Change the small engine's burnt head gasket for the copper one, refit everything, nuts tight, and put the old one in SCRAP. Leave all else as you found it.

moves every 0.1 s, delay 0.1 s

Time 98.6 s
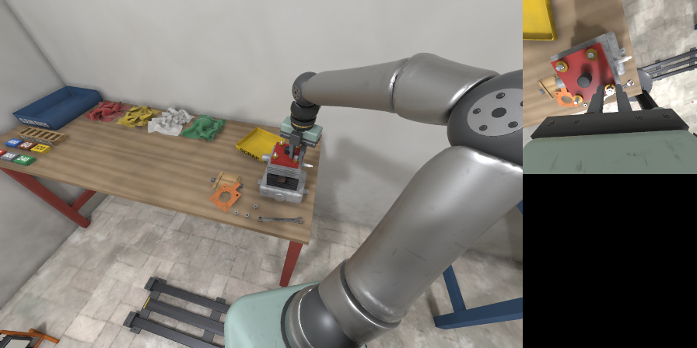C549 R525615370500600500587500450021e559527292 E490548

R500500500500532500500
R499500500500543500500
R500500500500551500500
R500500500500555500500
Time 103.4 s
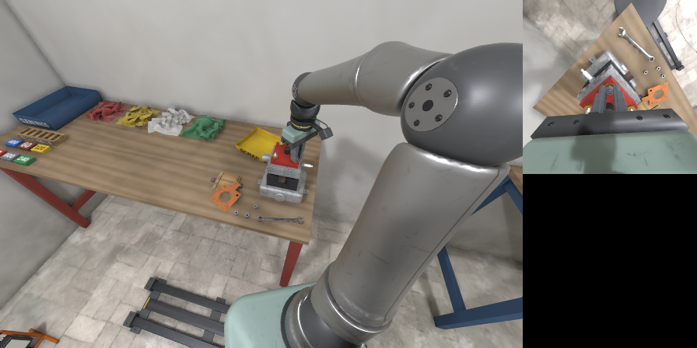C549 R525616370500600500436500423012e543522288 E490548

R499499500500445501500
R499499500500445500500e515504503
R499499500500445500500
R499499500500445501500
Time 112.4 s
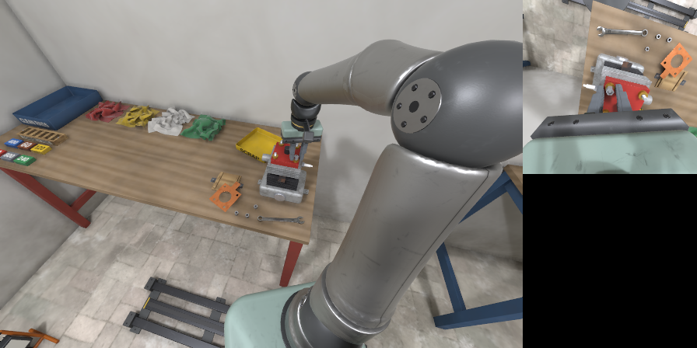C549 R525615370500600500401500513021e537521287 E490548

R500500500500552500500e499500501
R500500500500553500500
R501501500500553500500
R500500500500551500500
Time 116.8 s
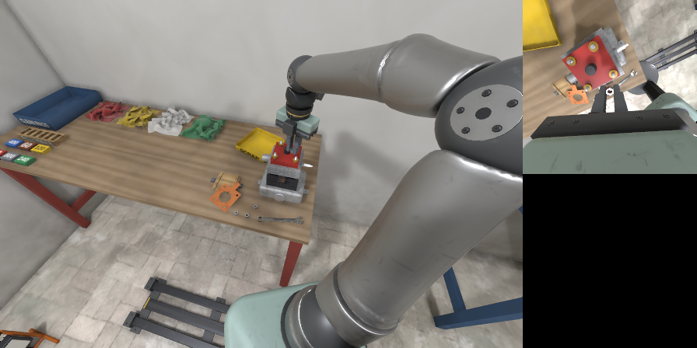C549 R518607368500600500572500431012e550523286 E490548

R446524483500539500500
R445528483500541501500
R447532485500543501500
R456541487500539500500
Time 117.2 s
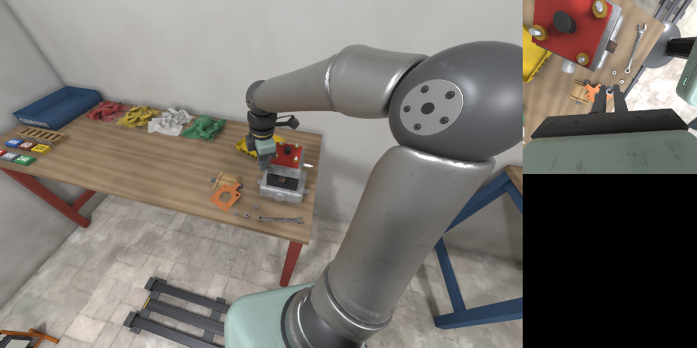C549 R491620360500600500511500401012e537523292 E490548

R466550490500533500500
R478557494500527501500
R489560497500521501500
R496559499501517500500e490520536
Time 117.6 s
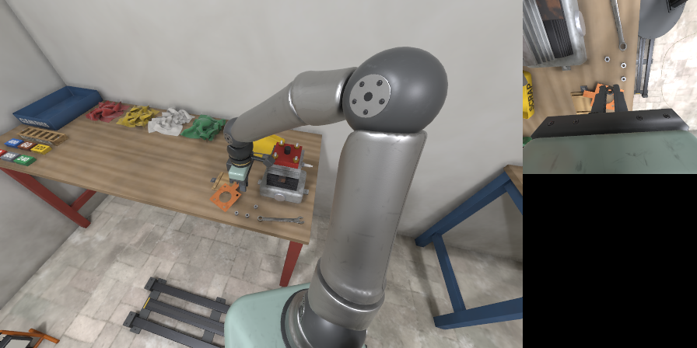C549 R480645357500600500470500405012e531529308 E490548

R499554499501515500500
R501541500500511500500
R500527500500507500500
R500517500
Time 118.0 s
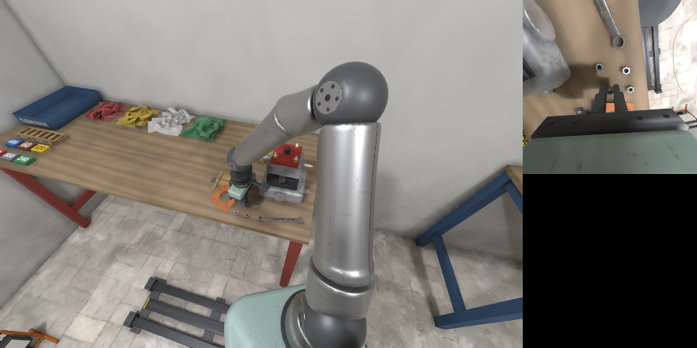C549 R480663356500600500454500411012e528536318 E490548

R500511500
R500506500
hold
hold
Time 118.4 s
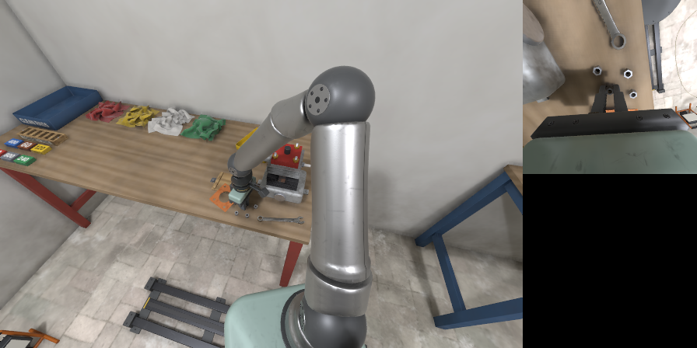C549 R480667356500600500453500412012e526538321 E490548

hold
R501499500500500500514
hold
R500500500
hold
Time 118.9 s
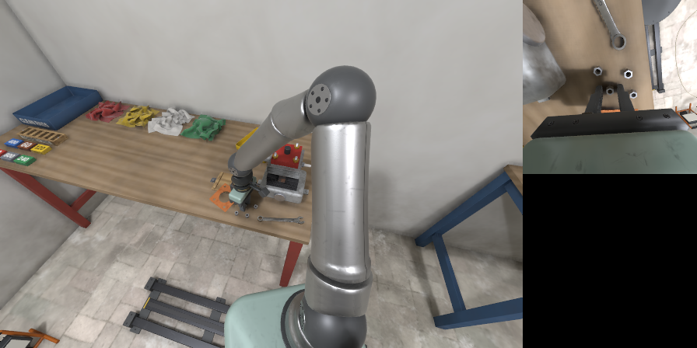C549 R480667356500600500453500412026e526538321 E490548

R500497500
R500491500
R500482500500501500500
R500474500500503500500
R500463500500506500500
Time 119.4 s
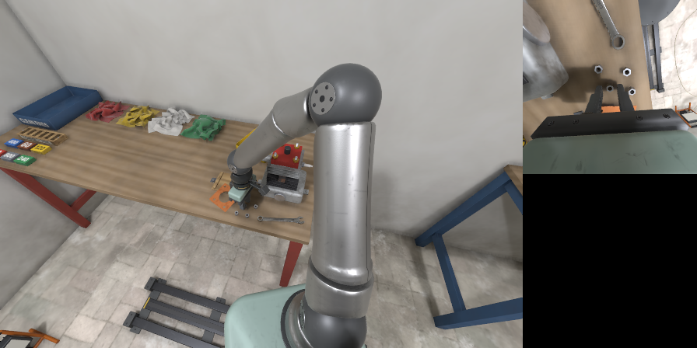C549 R480661356500600500452500412026e528534316 E490548

R500453500500509500500
R501446500500512500500
R501442500500514500500
R504441503499515500500
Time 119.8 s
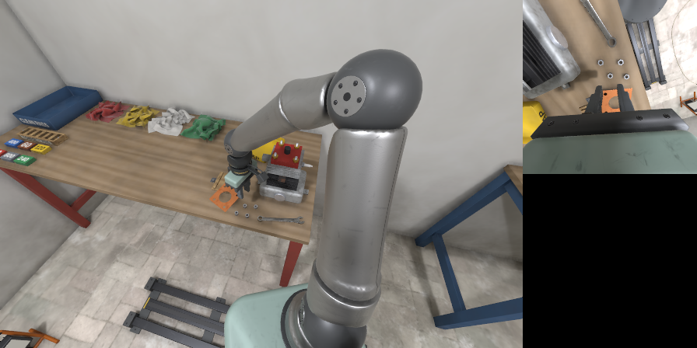C549 R480639356500600501439501421026e529525300 E490548

R511443507499515500500
R521449514500521500510
R532457520500531500500
R541467526499537500500
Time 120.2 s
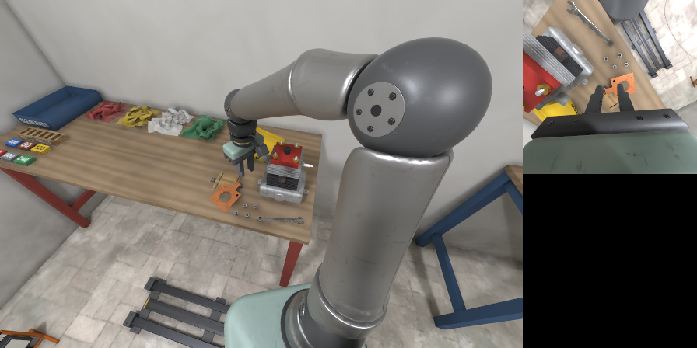C549 R485617360500600501422500438030e529521289 E490548

R547478529499537500500
R549484531500535500500e513503510
R550487532500534500500
R542497527500530500500
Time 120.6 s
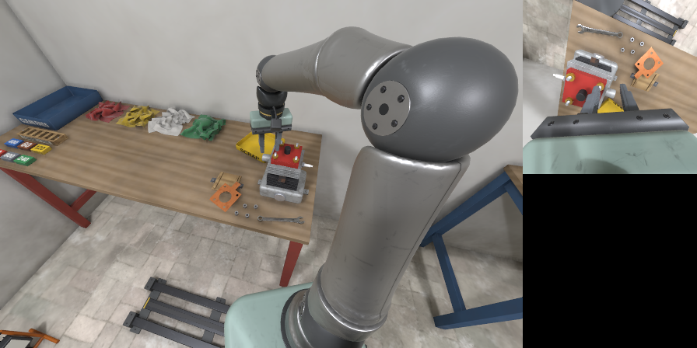C549 R508605374499600500400499495036e534522291 E490548

R527512517500522500500
R514521508500514499500
R505524503500507499500
R500522501
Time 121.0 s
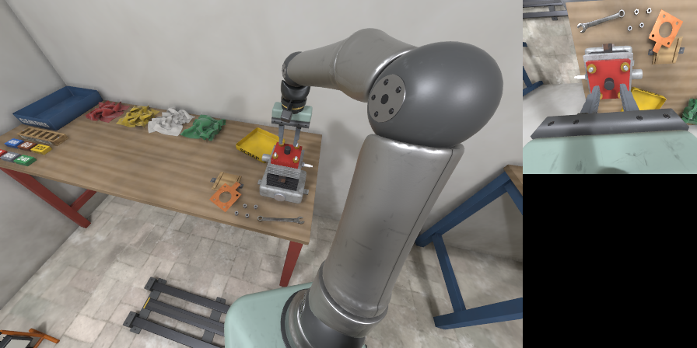C549 R519610380500600500403500526036e536524297 E490548

R499517500
R500511500
hold
hold
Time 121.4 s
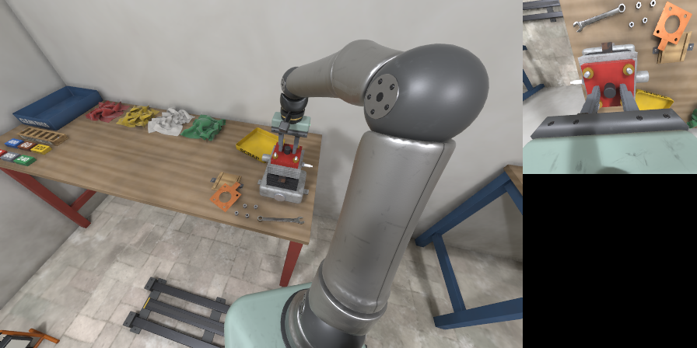C549 R519617380500600500404500526036e537525298 E490548

hold
R500500500500500500464
hold
hold
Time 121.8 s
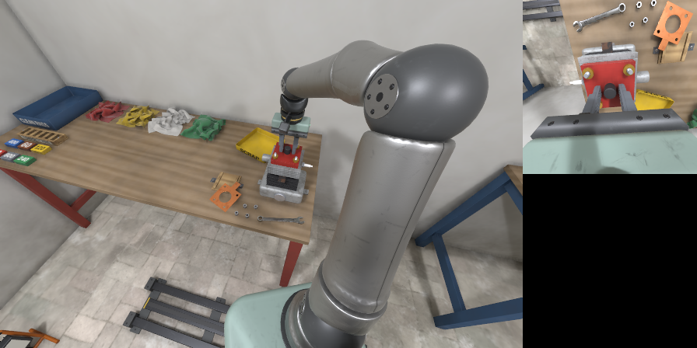C549 R519617380500600500403500526021e537525298 E490548

hold
R500498500
R500493500
R500486500
R500480500
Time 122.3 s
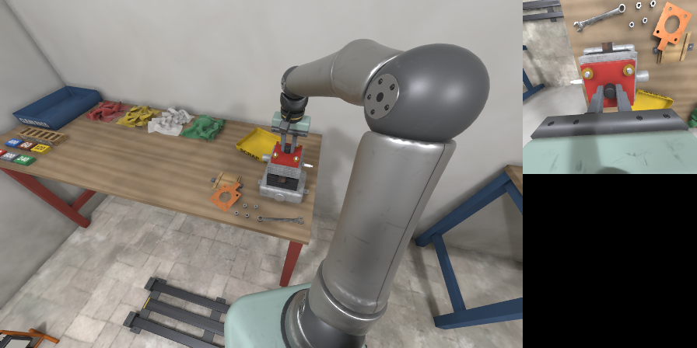C549 R519615380500600500403500526021e537525298 E490548

R500476500
R500475500
R499475500
R497472502
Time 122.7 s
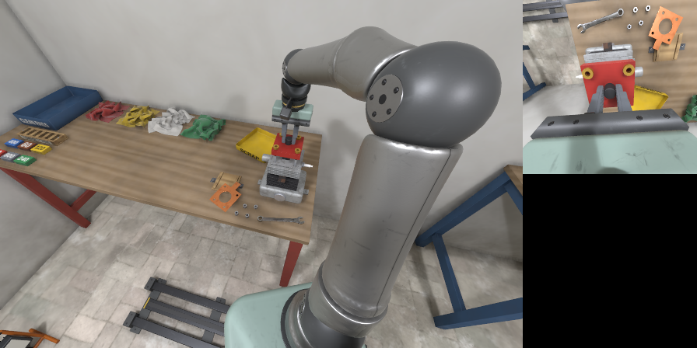C549 R518604380500600500404500526021e535523294 E490548

R487480508
R472497518
R461510526
R457514528e495518537
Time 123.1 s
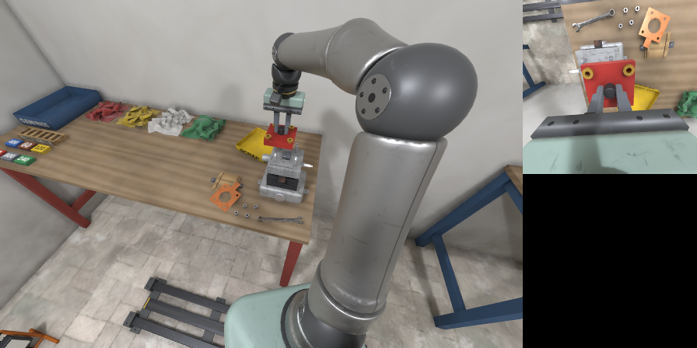C549 R510600386500600499404500526021e534525298 E490548

R456514527
R457515528
R456515527
R457515527
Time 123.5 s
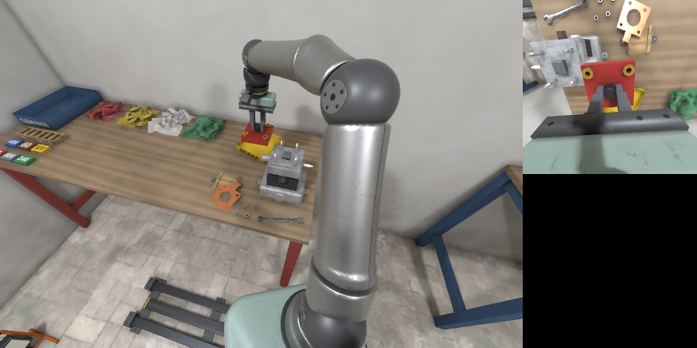C549 R491607398500600499403500526021e530534316 E490548

R458517527
R460521526
R465528523
R470537520
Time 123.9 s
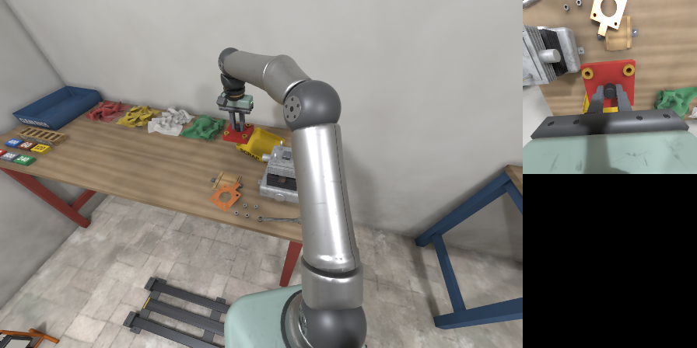C549 R471618411500600499404500526021e516551333 E490548

R478544515
R488548508
R495550504e500518511
R498550501
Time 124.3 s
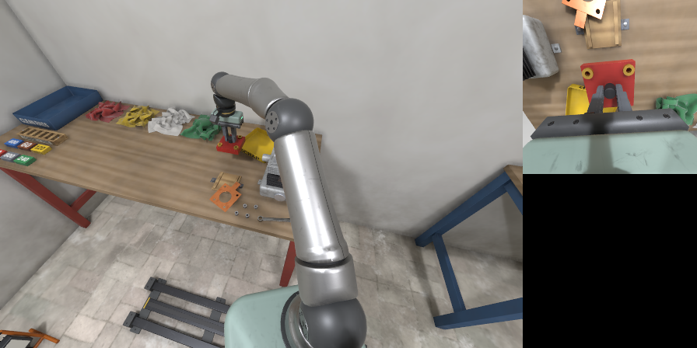C549 R464636416500600500404500526021e511560339 E490548

R500545500
R501536500501500500500
R501527500
R500517500
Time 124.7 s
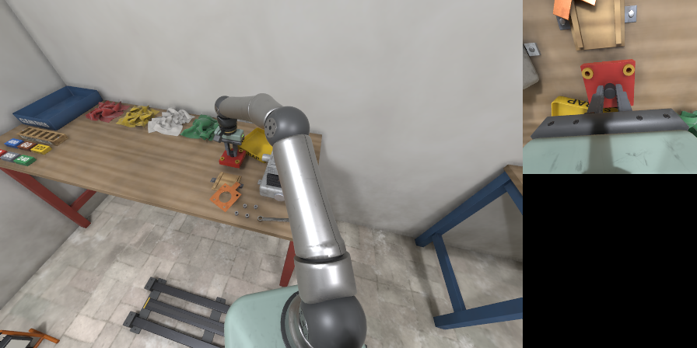C549 R464657416500600501404500526021e510568344 E490548

R500511500
R500507500
R500504500
hold
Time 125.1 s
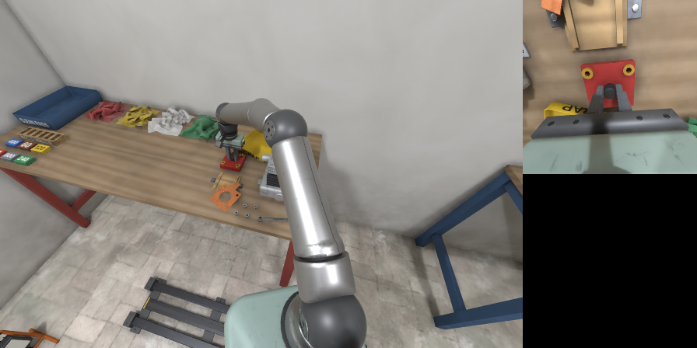C549 R464661416500600501403500526021e510570345 E490548

hold
R500500499500500500515
hold
hold
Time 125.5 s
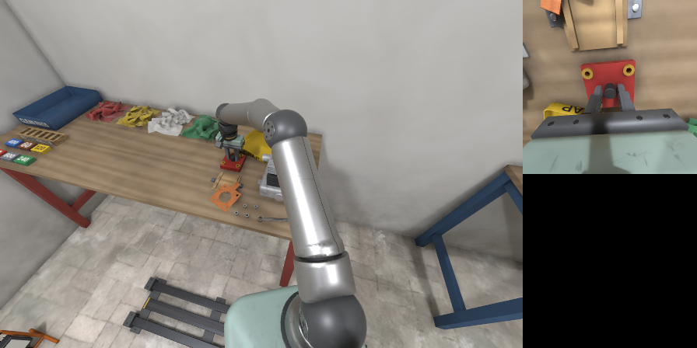C549 R464661416500600501403500526036e510570345 E490548

hold
R500499500
R500494500
R500486500
R500475500
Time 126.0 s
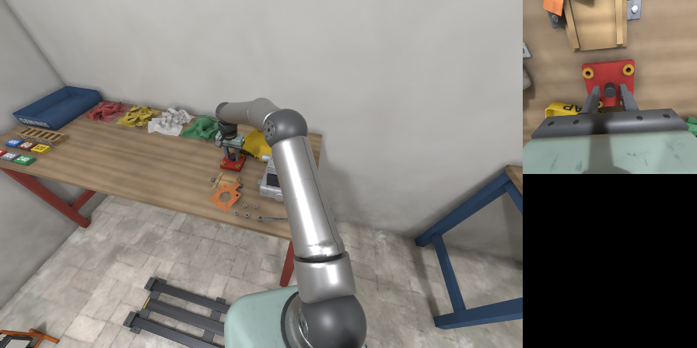C549 R464658416500600501404500526036e510568344 E490548

R500466500
R501454500
R502444499500500500510e505482490
R509442494
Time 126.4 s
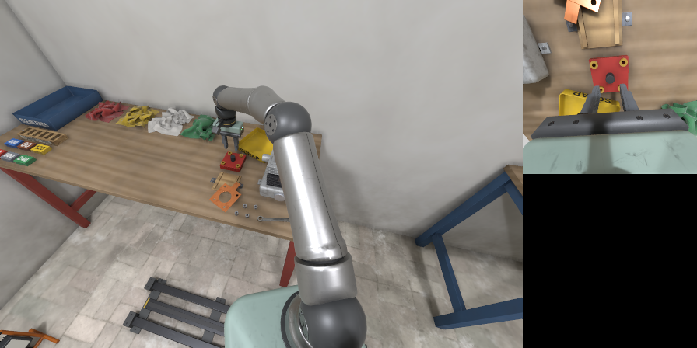C549 R464641416500600501403500526036e510563341 E490548

R519446488
R532456479
R542467472
R548476469
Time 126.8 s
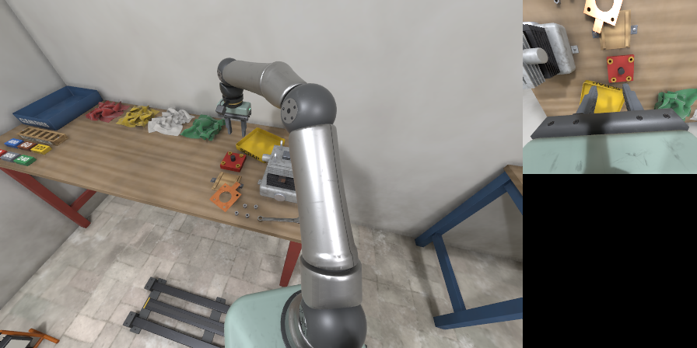C549 R477618407500600501403500526046e521545328 E490548

R550480468
R551482467
R551482467
R551482467
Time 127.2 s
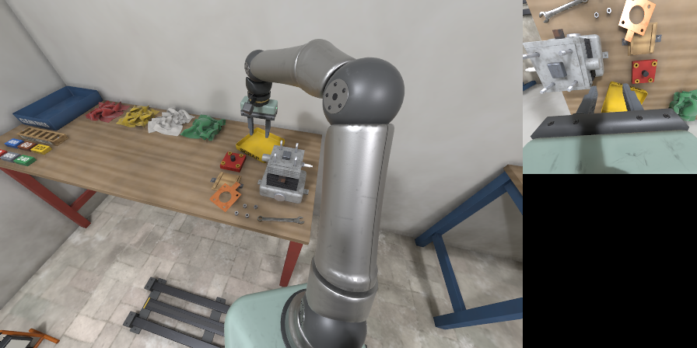C549 R500609392500600501403500526046e532530310 E490548

R549484468
R539497474
R527512483e508495485
R514521492499500500500
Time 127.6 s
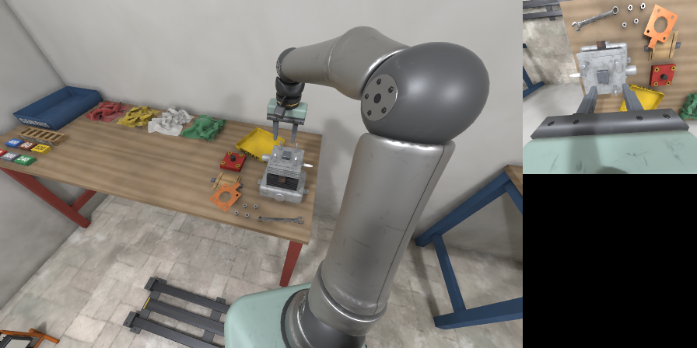C549 R516607382500600501403500526046e535524297 E490548

R505523498
R500524500
R500524500
R500520500
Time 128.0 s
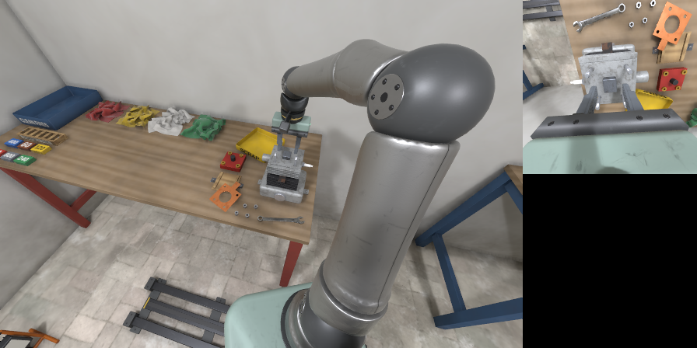C549 R519617380500600500403500526046e537525298 E490548

R500515501
R500508501
hold
hold
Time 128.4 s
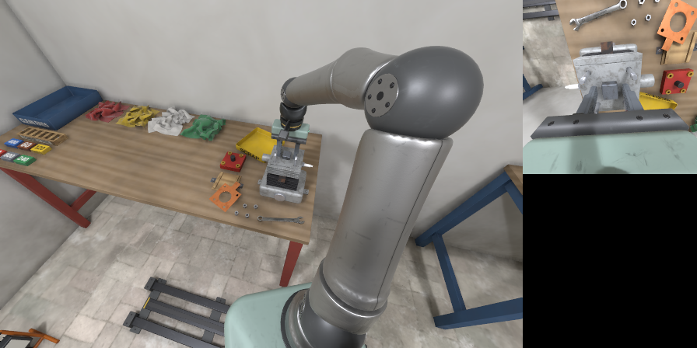C549 R519623380500600500403500526046e538526300 E490548

hold
R500500500500500500460
R500500500500500500460
R500500500500500500464
hold
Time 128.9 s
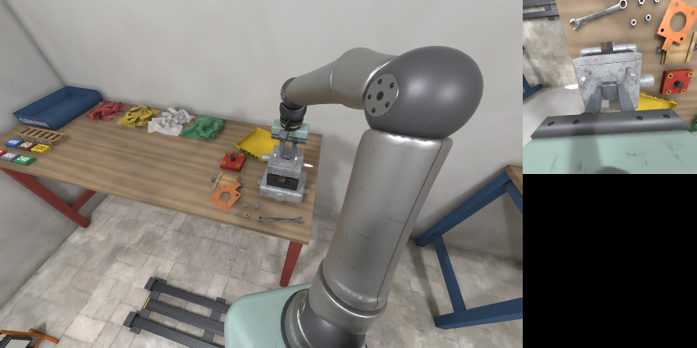C549 R519623380500600500403500526028e538526300 E490548

R500499500
R500495500
R500490500
R500482500
R500476500
R500472500
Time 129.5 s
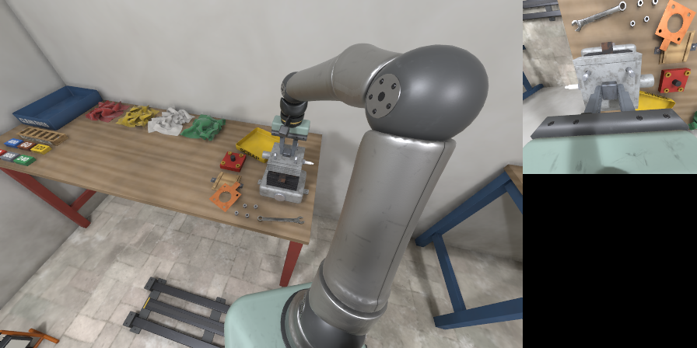C549 R519617380500600500403500526028e537525298 E490548

R500473500
R500475500
R500476500
R500476500
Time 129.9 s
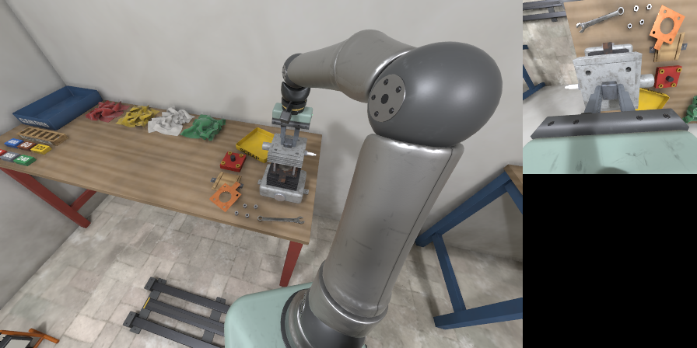C549 R519606380500600500403500526028e536523294 E490548

R500476500
R500474500
R497474500
R484480499
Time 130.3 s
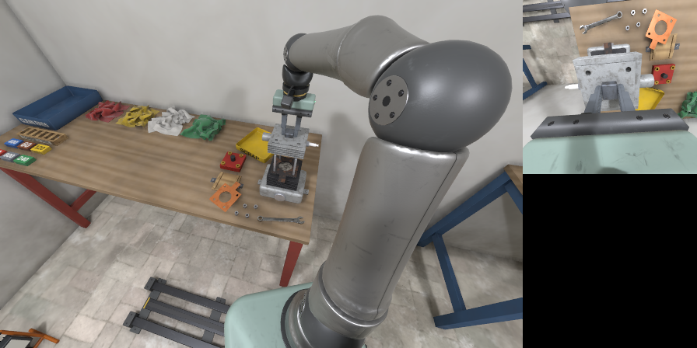C549 R518597380500600500403500526028e535523293 E490548

R468488499
R456497499
R451504498
R448507498e492505515
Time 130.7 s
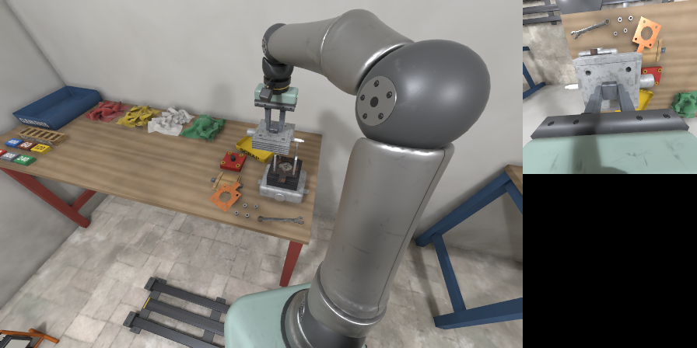C549 R500595380500600500404500526028e531523295 E490548

R448507498
R449507499
R448507498
R449507498
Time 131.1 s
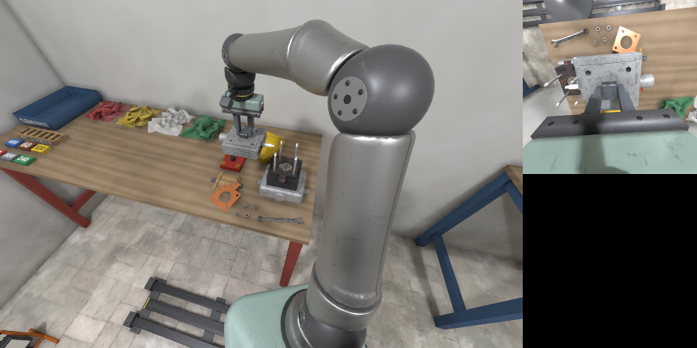C549 R477600379500600500404500526028e526527304 E490548

R449506498
R449506498
R449507498
R449507498e475518521
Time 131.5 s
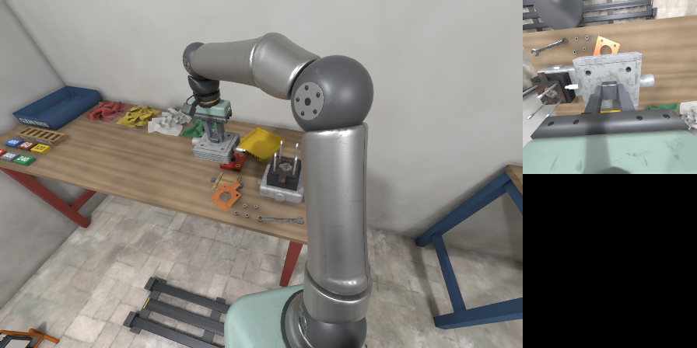C549 R454604378500600500404500526028e515533313 E490548

R449507498
R449507498
R449508498
R452512498
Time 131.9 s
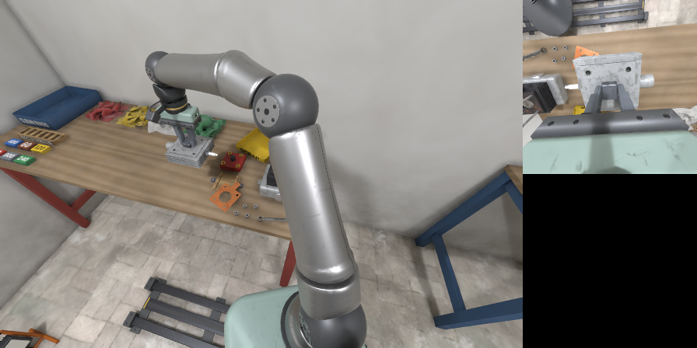C549 R431608378500600500403500526028e501543321 E490548

R454518498
R461528499
R470537499
R482543500
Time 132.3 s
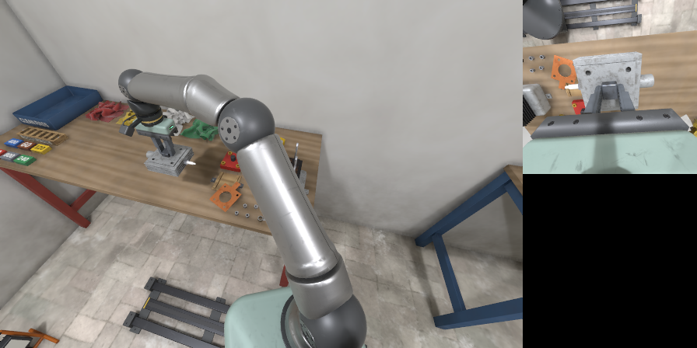C549 R415619377500600500404500526028e490552324 E490548

R491546500e493518512
R498547500
R501545500
R501538499
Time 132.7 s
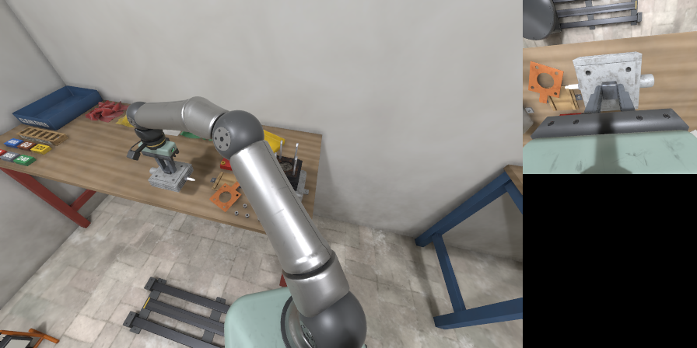C549 R411641377500600501403500526028e485561329 E490548

R501529500
R502518500
R501511500
R500506500
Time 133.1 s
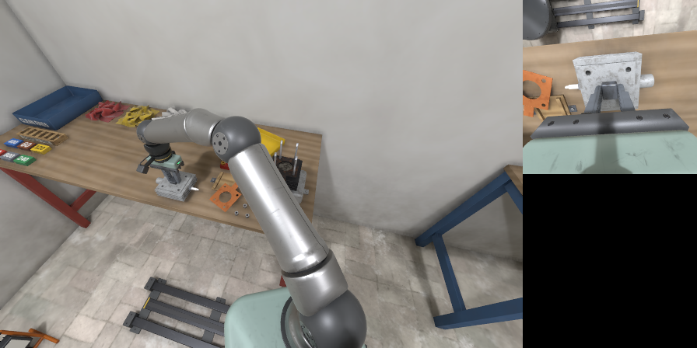C549 R411654377500600500403500526028e483566331 E490548

R500503500
R501500499
hold
hold
R500497500
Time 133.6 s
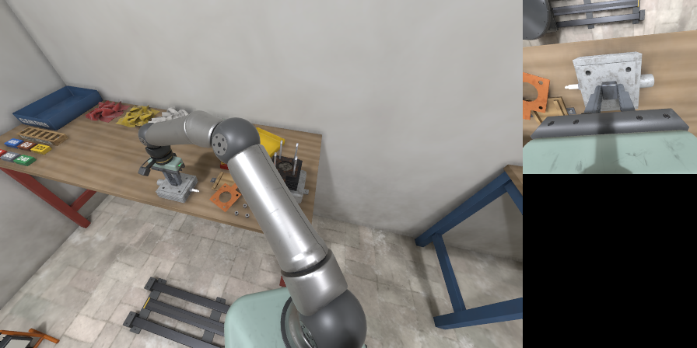C549 R411656377500600500403500526028e483566332 E490548

hold
hold
hold
R500500500500500500516
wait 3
R501498499
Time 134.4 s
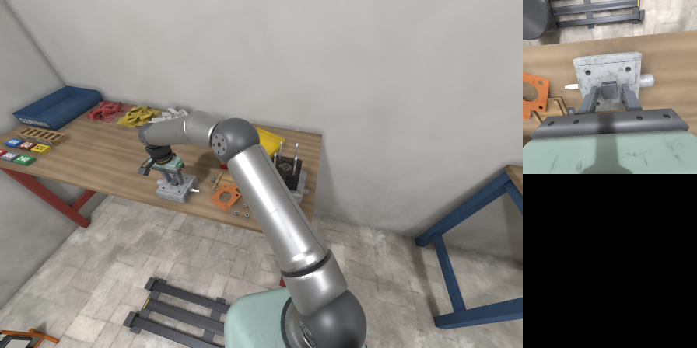C549 R411656377500600500403500526044e483567332 E490548

R501492499
R502485499500500500492
R507477499
R520472498
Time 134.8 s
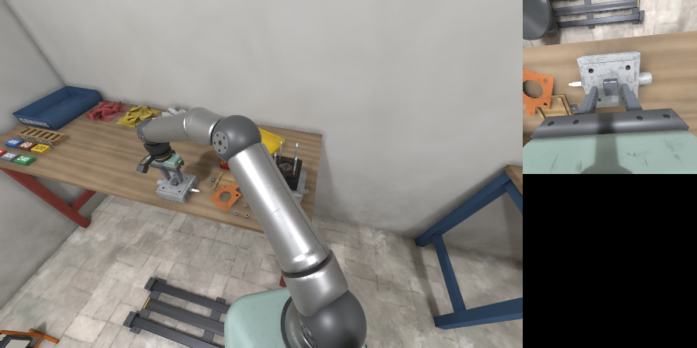C549 R412651377500600501403500526036e484564331 E490548

R539474495
R553477493
R558478492
R559478492e544466483
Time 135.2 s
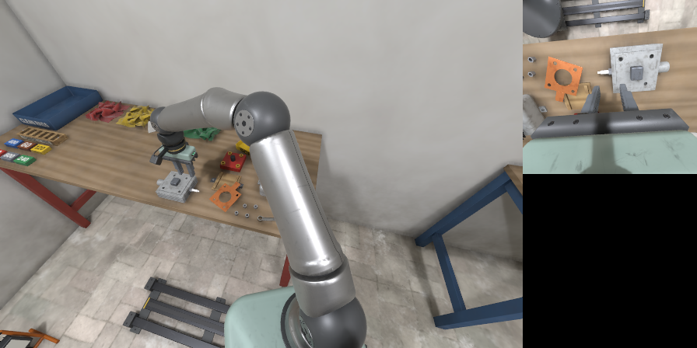C549 R430640375500600501403499526036e496550326 E490548

R559478492
R559478493
R559478492
R559478492
